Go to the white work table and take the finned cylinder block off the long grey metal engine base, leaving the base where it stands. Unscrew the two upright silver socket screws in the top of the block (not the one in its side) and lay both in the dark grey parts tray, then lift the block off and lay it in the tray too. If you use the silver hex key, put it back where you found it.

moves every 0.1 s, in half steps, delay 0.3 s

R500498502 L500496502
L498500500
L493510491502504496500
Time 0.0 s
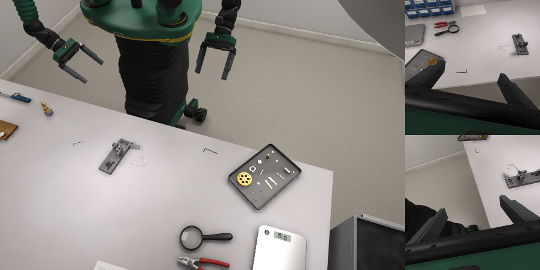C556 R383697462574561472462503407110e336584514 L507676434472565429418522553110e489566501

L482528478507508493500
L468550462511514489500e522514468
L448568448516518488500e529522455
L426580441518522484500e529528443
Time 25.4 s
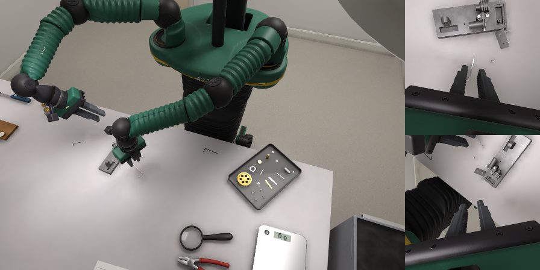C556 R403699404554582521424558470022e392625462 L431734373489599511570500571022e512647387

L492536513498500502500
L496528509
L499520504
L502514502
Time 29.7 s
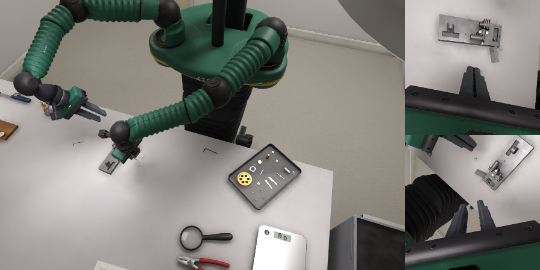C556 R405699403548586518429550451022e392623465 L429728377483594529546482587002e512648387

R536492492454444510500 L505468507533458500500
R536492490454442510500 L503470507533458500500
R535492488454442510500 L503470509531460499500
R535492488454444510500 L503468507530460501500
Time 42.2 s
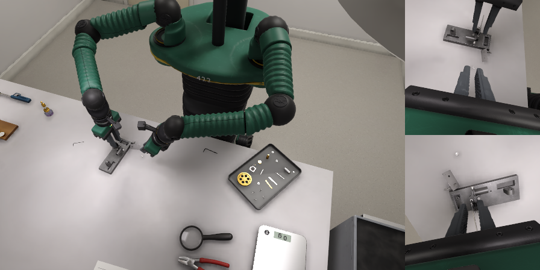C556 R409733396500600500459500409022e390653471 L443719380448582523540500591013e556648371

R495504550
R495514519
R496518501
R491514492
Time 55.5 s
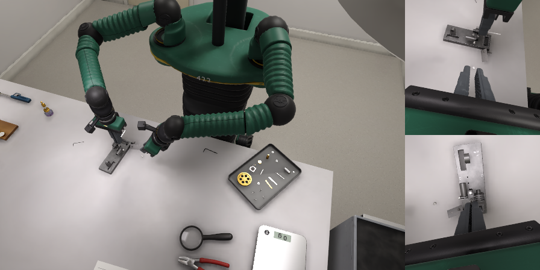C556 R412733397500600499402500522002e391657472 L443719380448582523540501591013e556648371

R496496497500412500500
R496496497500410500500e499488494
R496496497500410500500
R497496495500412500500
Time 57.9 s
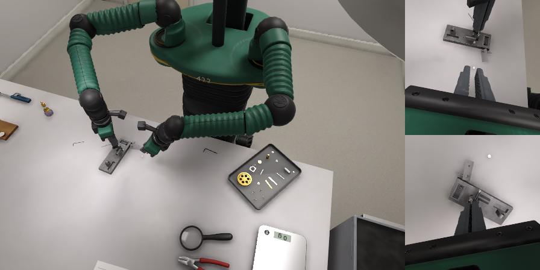C556 R409732394500600500533500405002e390645468 L443719380448582523540500591013e556649371

hold
R502488500500500502504e500502502
R502472500e500496502
R497462506498512498500
R486460512497532493500
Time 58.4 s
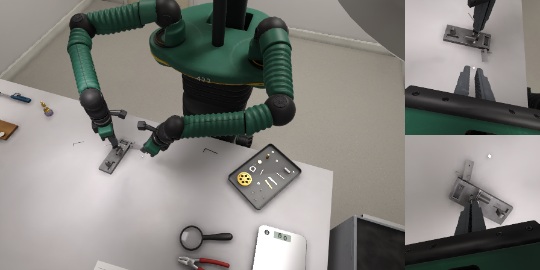C556 R409731394500600500533500405002e390645468 L443719380448582523540500591013e556649371

R474468520494554489500
R463480526490572486500
R457488527489582484500e500520571 L484502509502500502500
R454492528489586484500e503524572 L455512524503502507500
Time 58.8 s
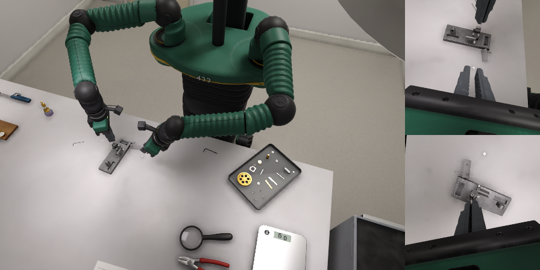C556 R407725395502600498517498402002e389643471 L443719380447582523540500591013e556648371

R455492526489586484500e507520572 L431520534505504509500
R455492526489586484500e512522571 L424522537504504511500
R453490526489586484500e515522566 L422520537504502511500
R452490528489586484500e517518564 L424520537504502511500
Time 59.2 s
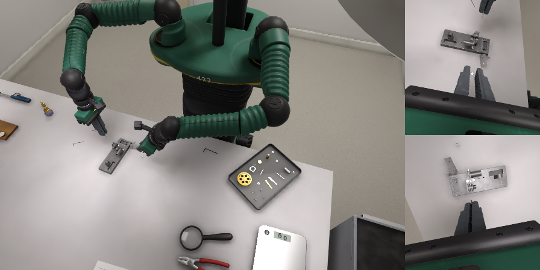C556 R396722401510598485451491413002e389647490 L435721384445580526542500591013e549652372

R452490528491586484500e518516558 L424520537504502511500
R452490528491586484500e520516556 L427522536504504513500
R462492522492566488500e517514542 L440524528502502511500
R482494511495532495500 L464528518501500506500
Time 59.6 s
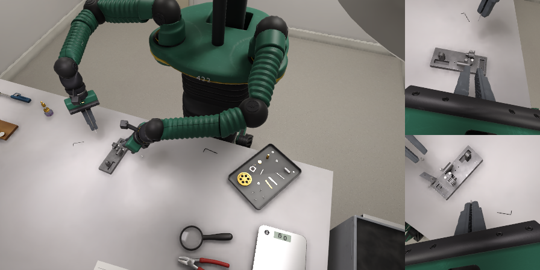C556 R387721406508596472412494453002e392650501 L420726390441575530544499590013e539658375

L486526508
L498520502
R504496501500500500500 L502514500500500502500
L502508500
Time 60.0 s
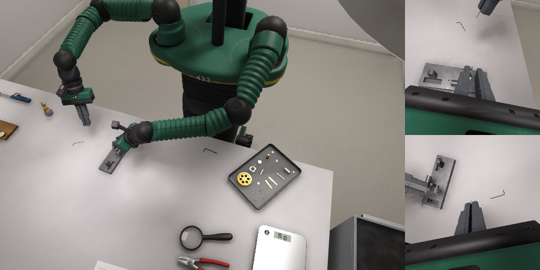C556 R380721410503594466401500489002e395653509 L409732396438571532545500589013e528665382

L502502500
R502496500
L504498501500500500496
hold
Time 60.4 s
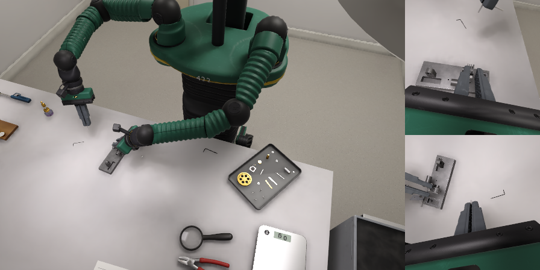C556 R380721410503594466401500489002e395653509 L409735396437571532545500589013e528667383

L502496500500500500497
L502496502
hold
hold
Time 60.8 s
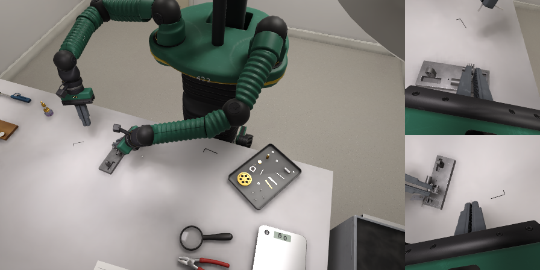C556 R380720409503594466401500489002e395653509 L409735395437571532545500589006e528667383

L502496500500494500500
L502496500500486500504
L502496500500478500500
L502494500500476500500
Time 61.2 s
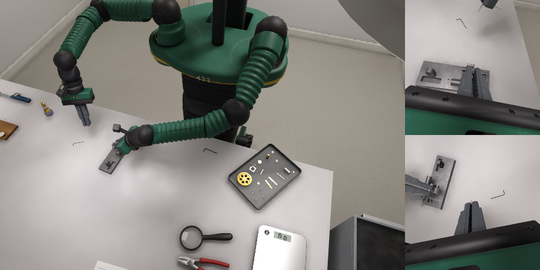C556 R380720409503594466401500489002e395653509 L409735395437571532545500589006e528667383

L502494500500480502500
L502492500500486502500
L502492502500492500500
L502492502
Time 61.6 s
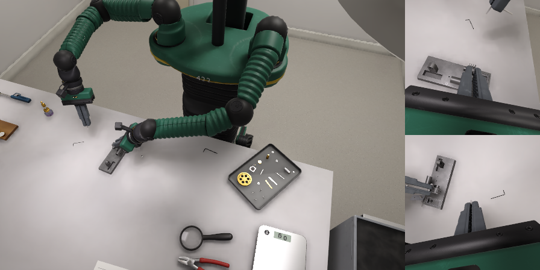C556 R380720409503594466401500489002e395653509 L409735395433571522531500595006e530664381

hold
hold
L502488500
L504478501
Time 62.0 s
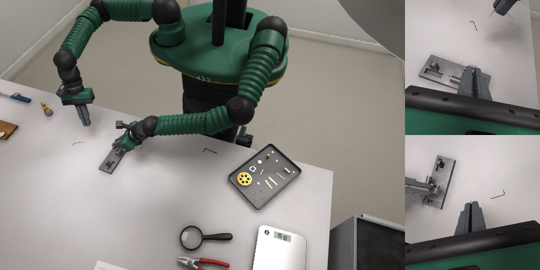C556 R380720409503594466401500489002e395653509 L409734395432571518526500597006e530661380

L508464499
L515454497500498500500
L533444486501492496500
L556442473501486492500
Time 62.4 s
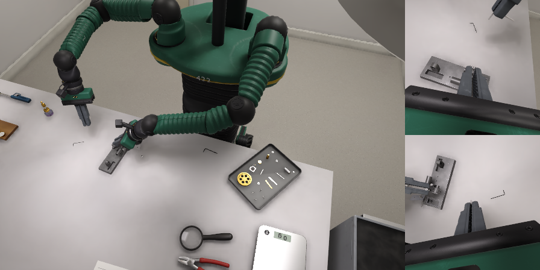C556 R380721409504594466401500489002e395653509 L409731395432571518526500597006e531659378

L585460458503472484500
L611482445504458478500e571448476
L625492437503452474500e572458482
R508496499 L627496435503450472500
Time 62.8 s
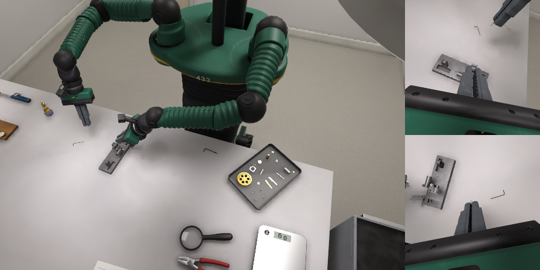C556 R380721409504594466401500489002e395653509 L417721391433573513518499598006e537651375

R533502488 L627496435505448470500
R561508474 L631498440505448470500
R575508469e492512474 L633498449507450473500e557464500
R577508467e493514470 L636498457509450475500e560470505
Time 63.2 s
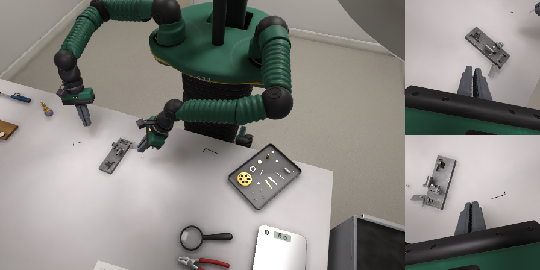C556 R381721409503594466401500489002e395652509 L443720377446584494483496598006e552641370

R579508467e492514466 L638498468508450477500e562472507
R577508469e493514462 L638498476510452479500e563472511
R565516475 L637498486511454482500e566472516
R550522481 L635498494513454484500e571474521
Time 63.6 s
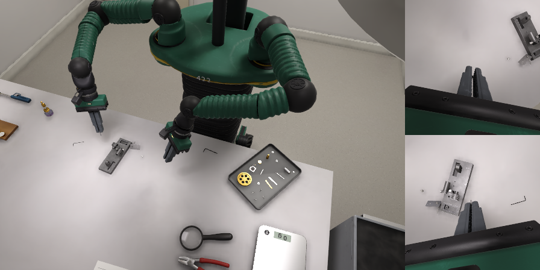C556 R398723401503594466401500489002e394655503 L473719366468593481444498583006e569631371

R530526489 L636500502512454488500e581484527
R513524496 L634498510514456490500
R504514501 L631498515514458490500
R500502502500500500500 L631500519514458492500
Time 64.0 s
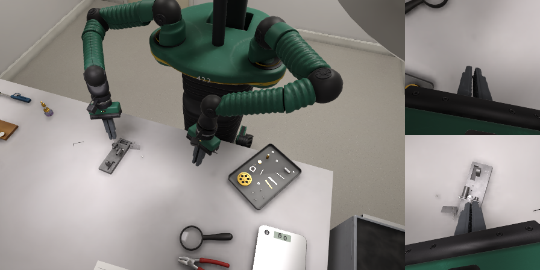C556 R409728397503594466401500489002e393659497 L501719364484597481420499560006e586627376

L628500523515458495500e589486561
R502496502 L628500525515460495500e589488569
L627500527515460495500e578488573
L627500527515460495500e575482580
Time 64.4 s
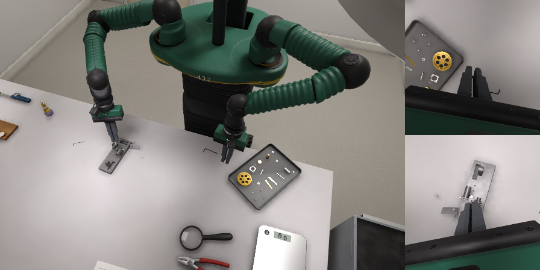C556 R409731397504594466401500489002e393660497 L525719367493599486407498537006e600623383

L625500526515460497500e566486585
L617500525513462496500e554486583
L576498518509476496500e530490550
L529498507505490497500
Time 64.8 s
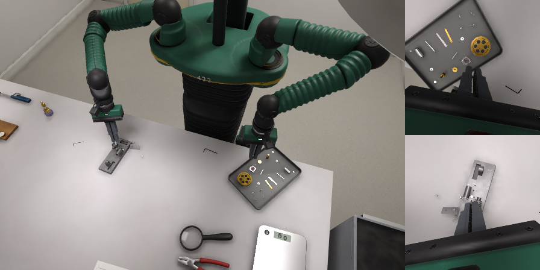C556 R409730397504594466401500489002e393660497 L551720372498600495400498508006e617620399

hold
hold
hold
hold
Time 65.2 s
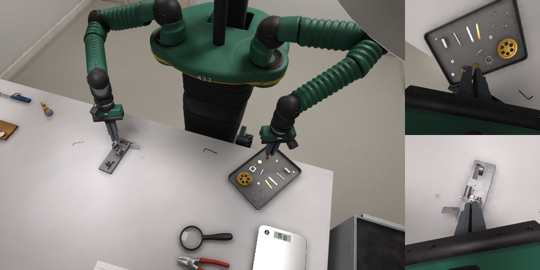C556 R409730397504594466401500489002e393660497 L564720375500600500400500493006e625618410

hold
R498498502
L498498500
hold
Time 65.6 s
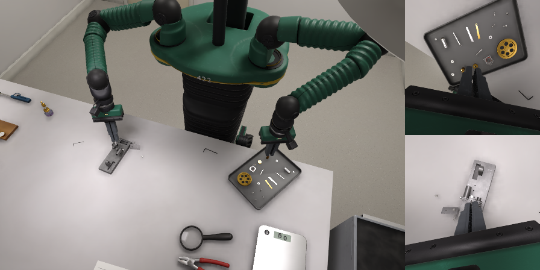C556 R409730397504594466401500489002e393660497 L564720375501600500400501493006e625618410

hold
hold
L503514472492482499508
L504532442487462496500
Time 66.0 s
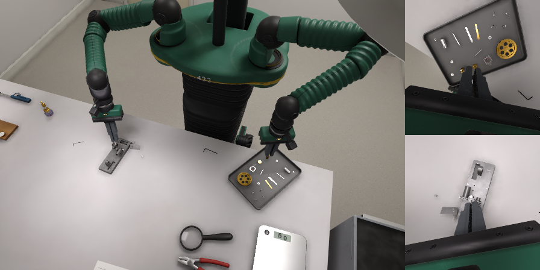C556 R409731397504594466401500489002e393660497 L564720374501600500400501493006e625618410

L505540426485454495500
L505540424483454495500e479538458
L505540428481454495500e479544460
L506540434481458493500e475544459
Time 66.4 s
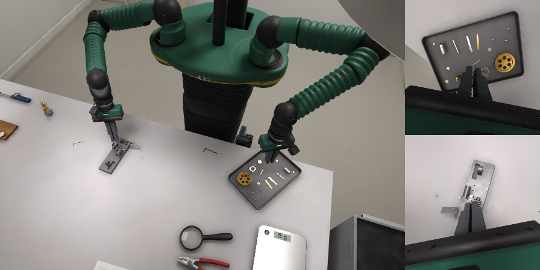C556 R409730397504594466401500489002e393660497 L564725367503600495403501476006e623620406

L505542448485468493500
R500496502 L504544466491478496500
L503540484
L501532496
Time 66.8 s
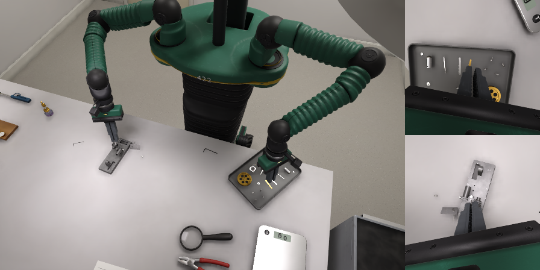C556 R409730397504594466401500489002e393660497 L565735351511598485416501446006e617631396

L500522502
L500512502
L502508502
L502508502
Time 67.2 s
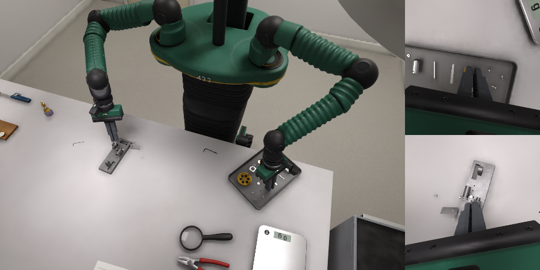C556 R409730397504594466401500489002e393659497 L565742348512598484419500442006e616635394

L499508504
L500506502
hold
L502500502500498500510
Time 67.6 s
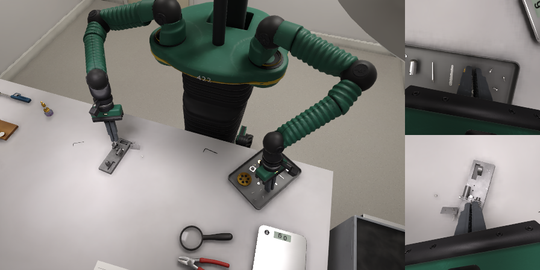C556 R409730397504594466401500489002e393659497 L565744348512598483418500442007e615637393

hold
hold
L500496500
L500494500
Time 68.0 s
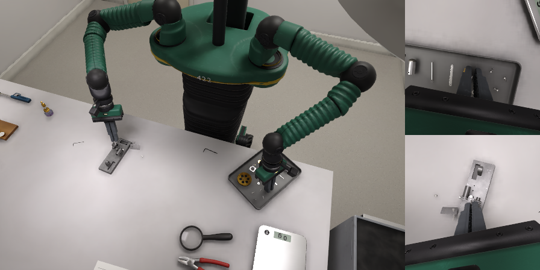C556 R409730397504594466401500489002e393660497 L565745349512598484419500441015e615638393

L500486500
L500476502
L499464508
L493456515
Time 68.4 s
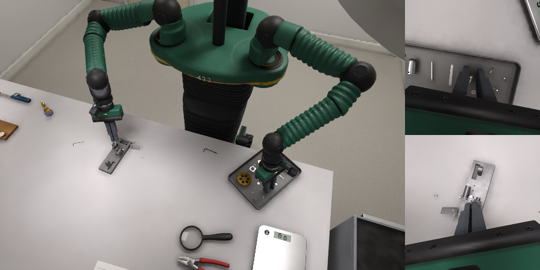C556 R409730397504594466401500489002e393659497 L565745348512598484419500441017e615638393

L486450520
L483452525e503476507
L489468518
hold
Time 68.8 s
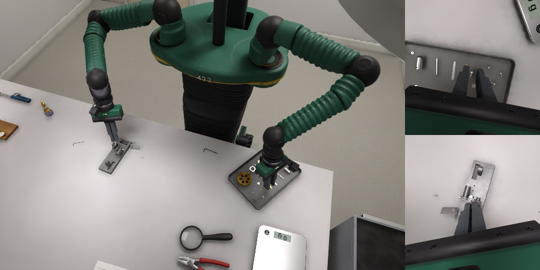C556 R409730397504594466401500489002e393659497 L564736351512598483419500441017e616631394

L500496502
hold
hold
R503502496500500500490 L502498502
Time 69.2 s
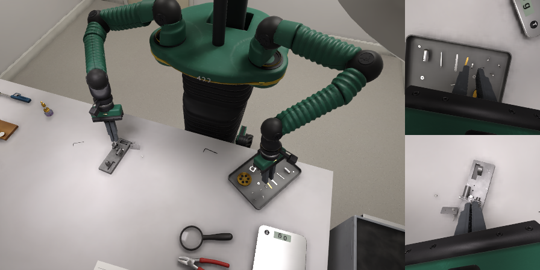C556 R409730397504594466401500489002e393660497 L562732353512598483419500441017e616630395

R501508492
R502512490
R502510490
R501508494
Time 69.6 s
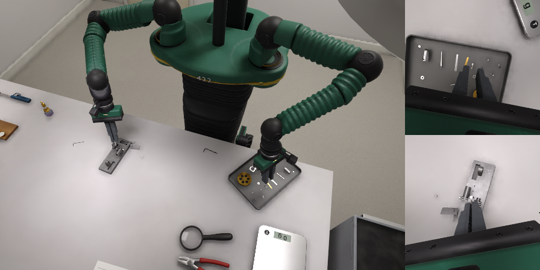C556 R409731396504594466401500489002e393660497 L562732353512598484419500441017e616630395

R502506498
R502504500
R502502500
hold
